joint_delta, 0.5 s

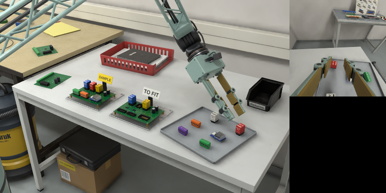R joints 7 65 79 -58 63 -42, 873 -363 97, -21 -74 -65, -97 26 1, 49. Torso joints 145. Camera -171 -748 753, 70 53 -48, 60 -80 -3

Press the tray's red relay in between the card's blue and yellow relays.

R516520479480498504500
